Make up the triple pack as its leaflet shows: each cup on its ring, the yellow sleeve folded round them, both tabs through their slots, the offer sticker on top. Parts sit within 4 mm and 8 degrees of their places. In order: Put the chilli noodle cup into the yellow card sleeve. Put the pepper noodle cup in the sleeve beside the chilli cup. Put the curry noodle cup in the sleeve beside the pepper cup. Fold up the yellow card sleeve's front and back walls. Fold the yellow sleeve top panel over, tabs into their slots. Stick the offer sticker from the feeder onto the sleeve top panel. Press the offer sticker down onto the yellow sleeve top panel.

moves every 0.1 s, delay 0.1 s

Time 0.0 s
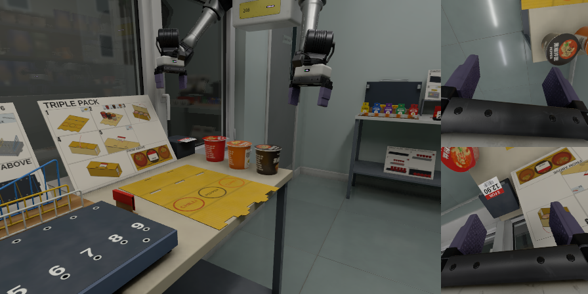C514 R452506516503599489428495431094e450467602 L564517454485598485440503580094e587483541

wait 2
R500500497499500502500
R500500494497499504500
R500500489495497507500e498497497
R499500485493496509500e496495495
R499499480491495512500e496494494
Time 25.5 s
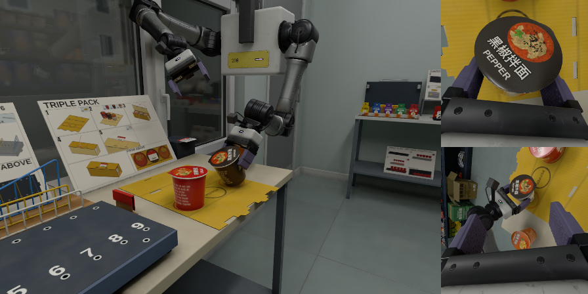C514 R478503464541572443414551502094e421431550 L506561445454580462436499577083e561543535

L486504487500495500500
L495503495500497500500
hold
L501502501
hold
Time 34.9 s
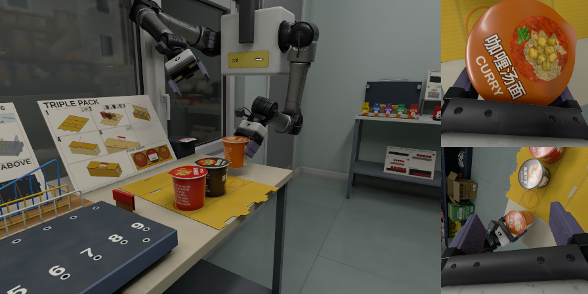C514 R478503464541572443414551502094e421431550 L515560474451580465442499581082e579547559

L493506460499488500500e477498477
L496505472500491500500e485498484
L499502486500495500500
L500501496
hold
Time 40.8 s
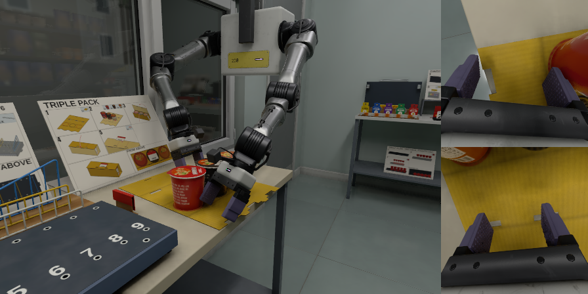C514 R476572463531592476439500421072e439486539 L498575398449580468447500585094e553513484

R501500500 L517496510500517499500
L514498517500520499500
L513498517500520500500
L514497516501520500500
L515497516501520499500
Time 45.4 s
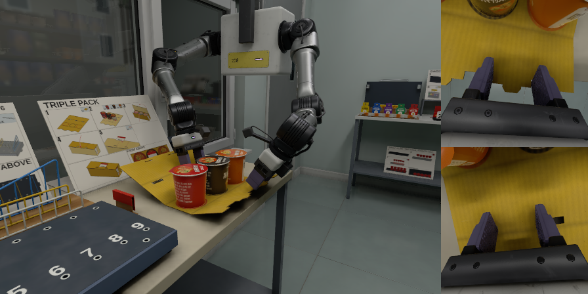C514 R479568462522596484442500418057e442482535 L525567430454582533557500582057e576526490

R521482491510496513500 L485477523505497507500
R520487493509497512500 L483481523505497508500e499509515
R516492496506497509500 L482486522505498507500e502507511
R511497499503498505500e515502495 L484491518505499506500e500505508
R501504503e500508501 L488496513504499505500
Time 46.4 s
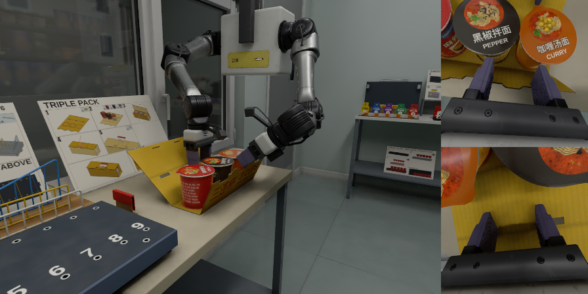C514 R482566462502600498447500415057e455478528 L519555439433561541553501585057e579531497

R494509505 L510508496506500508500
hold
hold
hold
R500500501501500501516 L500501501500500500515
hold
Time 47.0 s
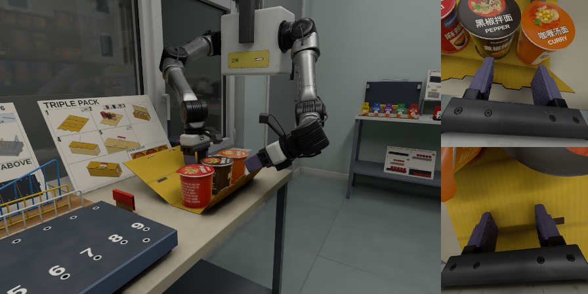C514 R480569464503600498447500415057e453480530 L522558437427551545553500585057e580530494

hold
hold
hold
hold
R498494501 L502502498
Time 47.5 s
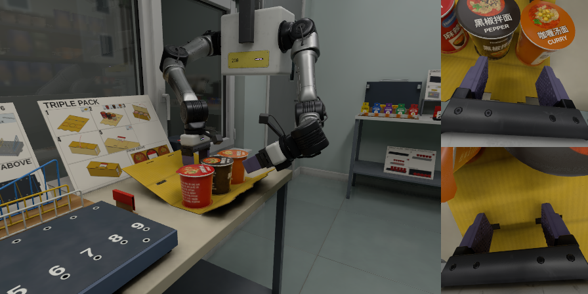C514 R480569464502600498447500415073e453480530 L522558437427551545553500585072e580530495

R494483503 L507506495
R484476509 L511510492
R470475518 L514512490
R459479526 L515514490500500499500
R454481529 L515517491
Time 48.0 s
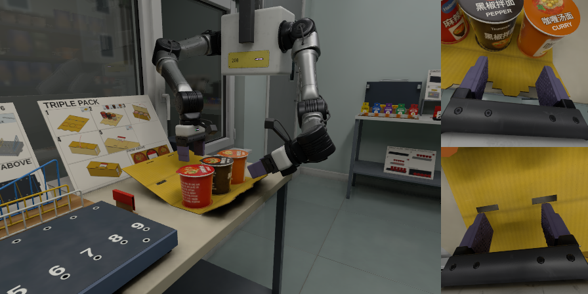C514 R471560469502600498447500415073e438470534 L527562434427551545553500585072e582527491

R454485529501500501500 L514518491
R453490529 L514518490499500499500
R461501525 L512518492
R473517517 L509517494
R488527509 L505513497
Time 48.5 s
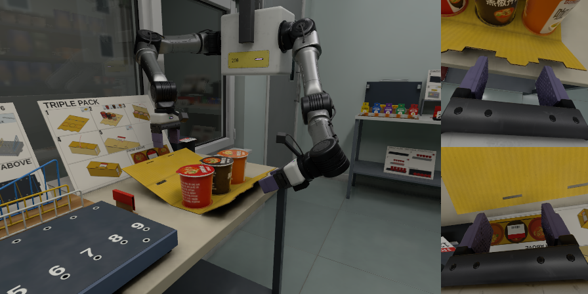C514 R450555482501600498447499415073e423464545 L534570430428552545553500585072e583523486

R498527502 L498505501
R501519499 L494501504
hold
R500502500
L500499499
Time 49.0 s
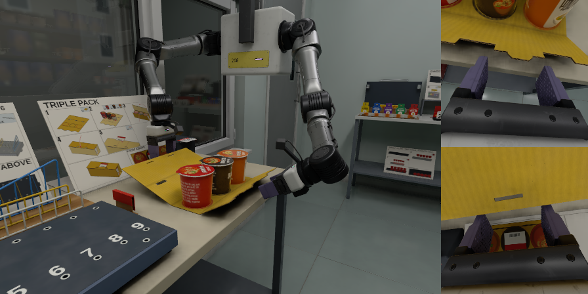C514 R447565484501600499447500415073e423471546 L533574430428553545553500585072e582522485

hold
R500502500 L499498501500500500492
R500507499 L498495502
R501506498 L498495502
R504500497499500499500 L499497501
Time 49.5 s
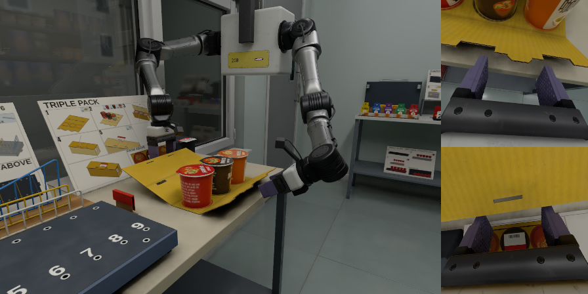C514 R447567484501600499447500415073e424472546 L533572431428553545553500585072e582523486

R506490496499500498500 L500499500500500500492
R507483495498500497500e496488501 L499499500500500500492
R513473492497500495500e496483499 L499498500500500500492
R521463487497500494500 L498496501500500500492
R527458482496500494500 L497494502500500500492
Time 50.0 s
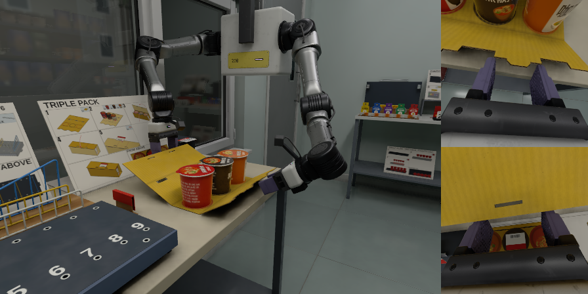C514 R452558481507600495447500415073e423466546 L532571431428553545553500585048e582524487

R531460480496500494500 L496493503501500501492
R533465479497500495500 L495493503501500502492
R535469478498500496500 L495494503501500502492
R534474478 L496495502501500502492
R530480481 L496495502502500502492
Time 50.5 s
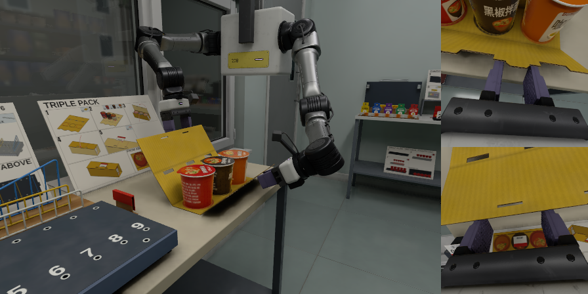C514 R467541472515598491447500415073e427460541 L530568432427551545553500585032e582525488

R523487486 L496495502501500502492
R516491490 L496496502501500501492
R509495494 L498498502500500500493
R504498497 L499499501500500500500
hold
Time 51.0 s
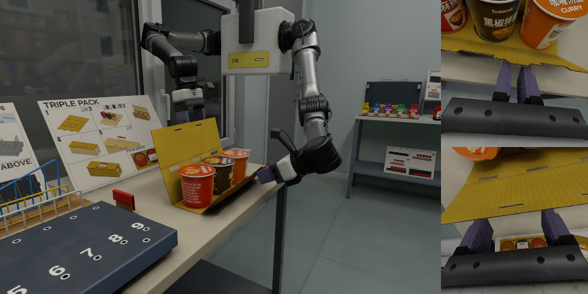C514 R478534465516598490447500415073e434457535 L529566433426549546553500585013e581526489

hold
hold
R507495496498500498500 L499499500501500501500
R513491492497500495500 L498498500501500502500
R515491490494500491500 L498497500
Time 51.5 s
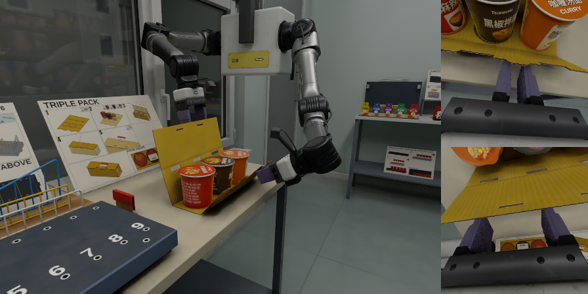C514 R480533464518598489447500415073e434457535 L528566433425548547553500585013e581526489

R512494491492500487500 L498497501
R511496493492500487500e490509509 L498498502
R511497493493500489500 L498499502
R514497492495500493500
R514498491
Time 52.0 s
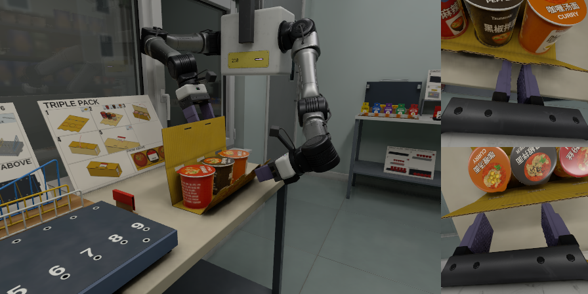C514 R486530459536591477447500415073e432461537 L528565434425547547553500585013e581526490

R515502491501500501500
R516505491502500504500 L501501500
R515511491503500505500 L502501498
R512517493503500505500 L503502498
R506524497 L503503499
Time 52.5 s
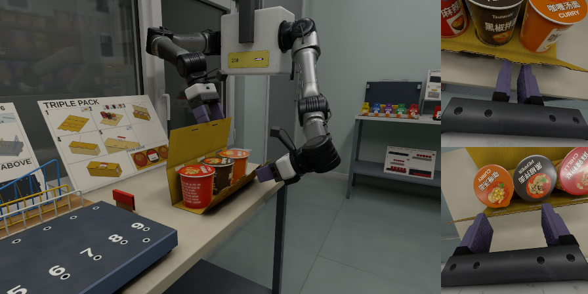C514 R494530454534592479447500415073e439462533 L528565433425547547553500585013e581526489

R501525500 L503504499
R496526503 L503504498
R493523505 L504504498
R484511511 L504504498
R474498517 L503504498
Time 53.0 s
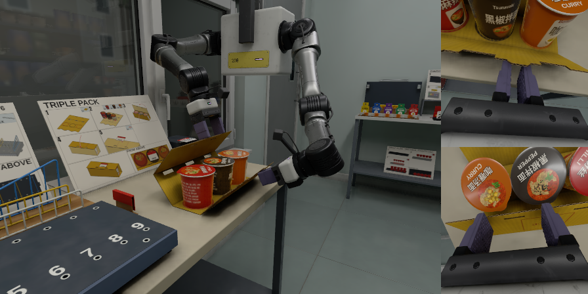C514 R493542455532593480447500415072e443469531 L530567432425547547553500585013e581525488

R463492523 L502504498
R459493526 L502504499
R457497527 L503504499
R458500527e468492527
R462502524
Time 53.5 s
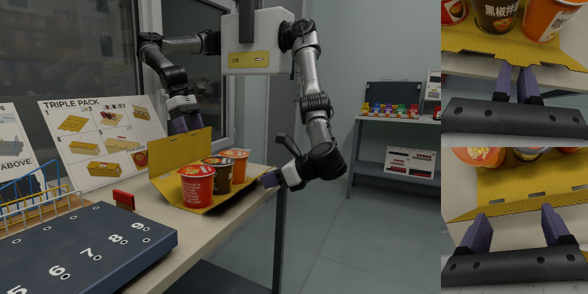C514 R471539469532593480447500415073e423464545 L531569431425547547553500585013e582523486

R469502519
R481502512
hold
R500500500
hold
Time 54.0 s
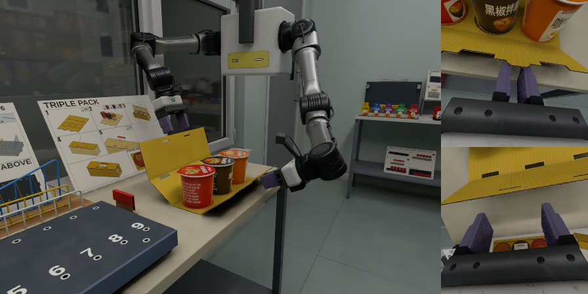C514 R463540474532593480447500415073e417464551 L531569431425547547553500585013e582524486

R500501500
R503509498
R506518496
R511523493 L501500500
R515520490
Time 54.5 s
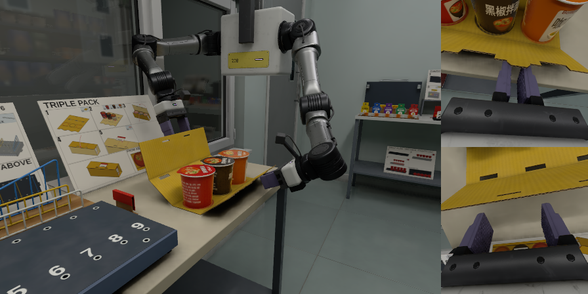C514 R465545473532593480447500415073e419466550 L531569431425547547553500585013e582524486

R523506485500500499500 L499499501
R530492481499500498500 L498496501
R536487477498500497500 L496494502501500501500
R540490475497500497500 L495493503
R542497474497500496500 L494492504501500502500
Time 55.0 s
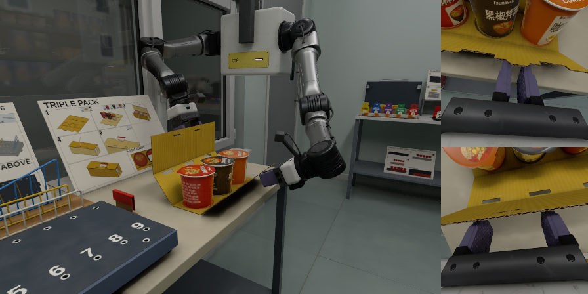C514 R479545464535591479447500415073e428470542 L530568432425546547553500585013e582524487

R541503474496500494500 L493491505501500502500
R538510476496500493500 L492489505502500503500
R532513480496500494500 L490489506
R525512485496500494500 L488489507502500503500
R517508490496500494500 L486489509503500504500
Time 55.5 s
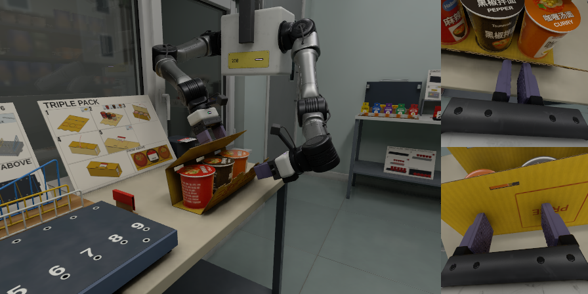C514 R498548452544586473447500415073e443478533 L526563434423543548553500585013e580527490

R511505494496500495500 L485492510503500505500
R507505496497500496500 L485495510502500504500
R504504498498500496500 L486498509502500503500
L487501509502500502500
R500502501499500499500 L489502508
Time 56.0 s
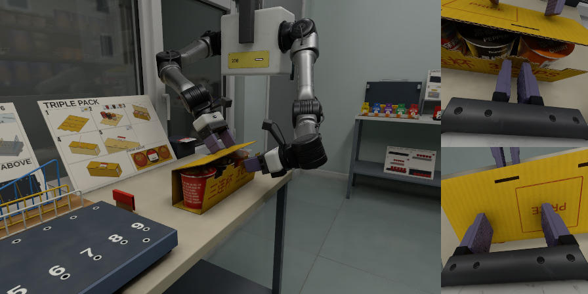C514 R503550449551580469447500415073e448484533 L519560439420535549553500585013e577529494

L491503506
L495502503
hold
L500500501
hold
hold
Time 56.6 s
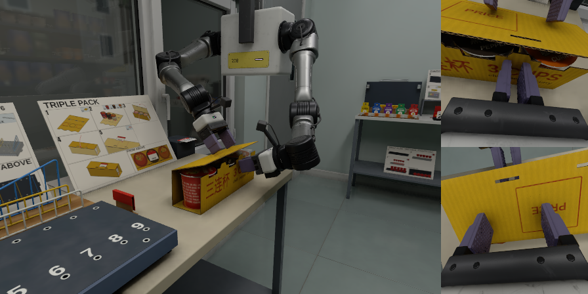C514 R503550449551580468447500415073e447485534 L516560441420535550553500585013e575530495

R500504501 L500501500
R500506501 L500502500
R499506501 L500503500
R499506501 L500504501
L499504501
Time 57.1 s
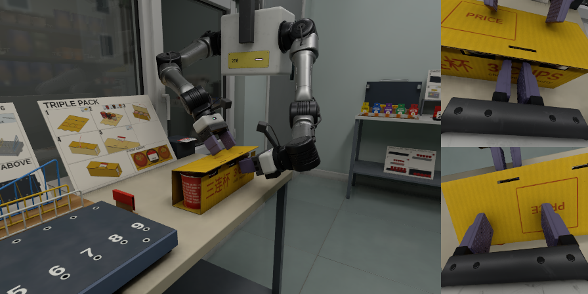C514 R503551449551580468447500415073e448485534 L516561441420535550553500585013e575530495

L499504502
R499504501 L498503502
L498503502
L498503501
L498503502
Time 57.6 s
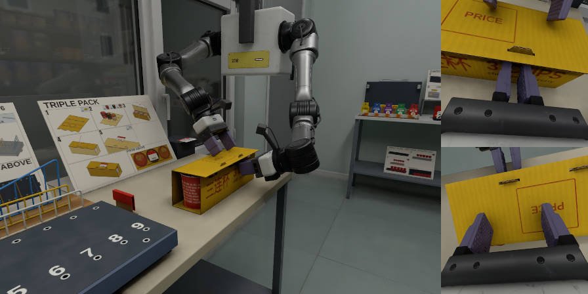C514 R503551449551580468447500415073e448486534 L516563441420535549553500585013e575530495

R499504501 L497502502
hold
L497500503
R499505501 L497500503
hold
